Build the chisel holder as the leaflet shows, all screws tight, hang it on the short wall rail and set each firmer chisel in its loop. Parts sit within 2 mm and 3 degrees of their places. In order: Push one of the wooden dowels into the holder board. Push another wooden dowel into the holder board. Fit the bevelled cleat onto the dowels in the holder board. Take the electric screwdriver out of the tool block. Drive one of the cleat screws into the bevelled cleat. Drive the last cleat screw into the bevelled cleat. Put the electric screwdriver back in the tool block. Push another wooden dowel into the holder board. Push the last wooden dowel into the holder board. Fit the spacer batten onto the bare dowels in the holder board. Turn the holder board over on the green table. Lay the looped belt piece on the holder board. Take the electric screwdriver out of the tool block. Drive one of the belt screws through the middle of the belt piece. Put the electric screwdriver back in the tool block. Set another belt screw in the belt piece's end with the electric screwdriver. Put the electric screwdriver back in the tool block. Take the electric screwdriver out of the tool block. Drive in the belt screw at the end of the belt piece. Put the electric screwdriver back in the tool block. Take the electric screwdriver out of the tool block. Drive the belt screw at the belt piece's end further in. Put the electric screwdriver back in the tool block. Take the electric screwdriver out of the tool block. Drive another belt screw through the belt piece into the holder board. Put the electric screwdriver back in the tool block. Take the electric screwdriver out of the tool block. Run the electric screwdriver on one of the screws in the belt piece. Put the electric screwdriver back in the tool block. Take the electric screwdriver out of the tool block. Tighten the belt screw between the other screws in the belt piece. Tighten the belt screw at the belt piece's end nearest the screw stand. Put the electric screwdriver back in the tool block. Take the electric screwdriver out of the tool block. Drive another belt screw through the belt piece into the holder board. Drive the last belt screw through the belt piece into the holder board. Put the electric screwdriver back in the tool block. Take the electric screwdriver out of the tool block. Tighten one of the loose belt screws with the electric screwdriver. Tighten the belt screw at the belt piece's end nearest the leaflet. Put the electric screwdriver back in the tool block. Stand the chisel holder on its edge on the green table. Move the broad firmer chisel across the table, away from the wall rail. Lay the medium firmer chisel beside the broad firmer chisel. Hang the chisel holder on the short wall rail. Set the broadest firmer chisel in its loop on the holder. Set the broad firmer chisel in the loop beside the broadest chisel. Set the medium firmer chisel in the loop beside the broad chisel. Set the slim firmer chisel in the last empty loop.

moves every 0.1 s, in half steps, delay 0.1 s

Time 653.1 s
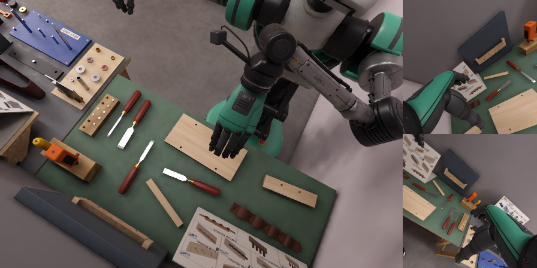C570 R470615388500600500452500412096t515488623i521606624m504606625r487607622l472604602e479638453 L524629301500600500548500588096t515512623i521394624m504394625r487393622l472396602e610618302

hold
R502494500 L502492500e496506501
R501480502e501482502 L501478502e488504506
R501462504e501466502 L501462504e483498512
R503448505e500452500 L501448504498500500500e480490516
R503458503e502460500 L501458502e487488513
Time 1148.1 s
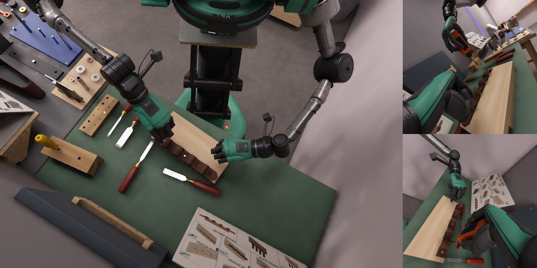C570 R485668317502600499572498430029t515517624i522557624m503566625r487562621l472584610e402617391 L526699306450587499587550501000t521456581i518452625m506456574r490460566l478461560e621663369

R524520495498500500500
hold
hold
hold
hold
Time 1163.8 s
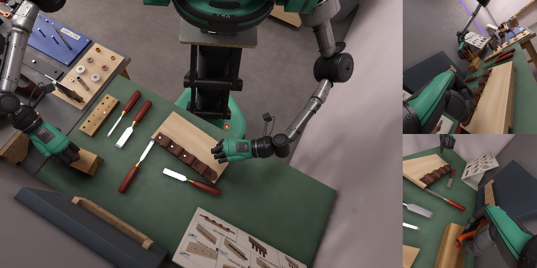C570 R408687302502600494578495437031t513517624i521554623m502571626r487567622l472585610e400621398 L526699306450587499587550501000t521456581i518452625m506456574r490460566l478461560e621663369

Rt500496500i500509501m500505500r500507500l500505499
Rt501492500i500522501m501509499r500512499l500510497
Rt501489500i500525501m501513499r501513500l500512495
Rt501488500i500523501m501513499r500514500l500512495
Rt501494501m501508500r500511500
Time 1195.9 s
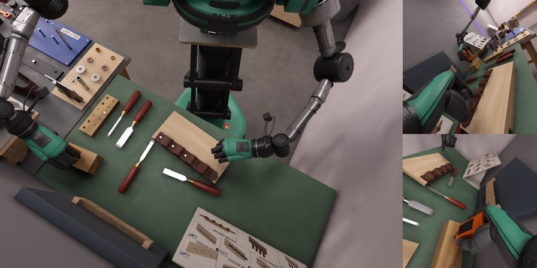C570 R406687301500600498579498439041t524516625i522570628m503573629r487572621l473592608e402623393 L526699306450586499586550501000t521456581i518452625m506456574r490460566l478461560e621663369

hold
hold
hold
hold
hold
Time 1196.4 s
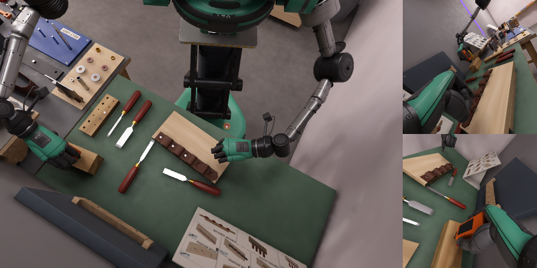C570 R405687301501600497579498439041t524516625i522570628m503573629r487572621l473592608e402623393 L526699306450586499586550501000t521456581i518452625m506456574r490460566l478461560e621663369

hold
hold
hold
hold
hold
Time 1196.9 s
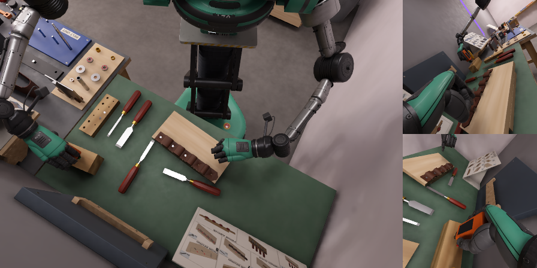C570 R406687301500600497579498439041t524516625i522570628m503573629r487572621l473592608e402623393 L526699306450586499586550501000t521456581i518452625m506456574r490460566l478461560e621663369

hold
hold
hold
hold
hold
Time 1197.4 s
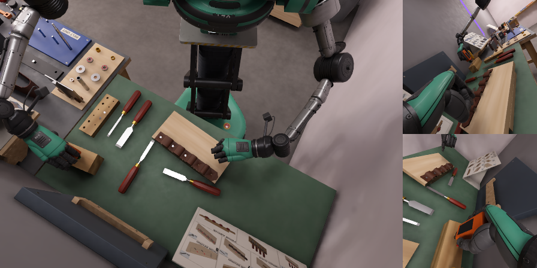C570 R405687301501600497579498439041t524516625i522570628m503573629r487572621l473592608e402623393 L526699306450586499586550501000t521456581i518452625m506456574r490460566l478461560e621663369

R500468502
R500440502
R498444501
R497472503
R500490502501500502500
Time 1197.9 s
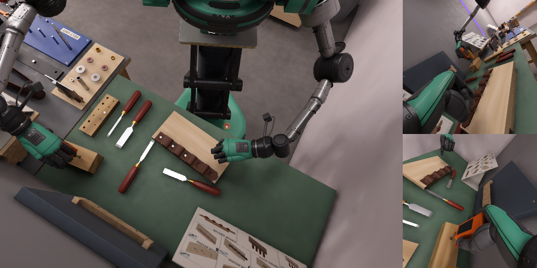C570 R405679300500600498579499439040t525516625i522570628m503572629r487572621l473592608e401621394 L526699306450586500586550501000t521456581i518452625m506456574r490460566l478461560e621663369

hold
hold
hold
hold
R507456504
